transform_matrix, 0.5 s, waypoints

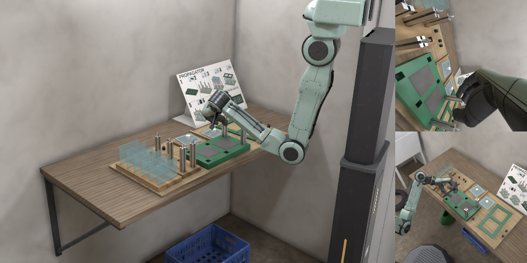R 529 -132 1059, -17 -69 -70, 97 -25 1, 28, tips 19 33 148, 31 79 150, 8 80 150, -14 48 79. Base. Camera -383 1640 1913, 46 -79 -41, -86 -50 0
matrix: 0.187 0.967 -0.173 0.529 0.675 -0.255 -0.692 -0.132 -0.713 0.013 -0.701 1.059; gripper: 0.028; thumb: 0.019 0.033 0.148; index: 0.031 0.079 0.150; middle: 0.008 0.080 0.150; ring: -0.014 0.048 0.079
base: 0.000 0.000 0.000

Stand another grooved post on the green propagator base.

matrix: 0.182 0.967 -0.180 0.580 0.686 -0.256 -0.682 0.020 -0.705 0.000 -0.709 1.048; gripper: 0.027; thumb: 0.019 0.032 0.148
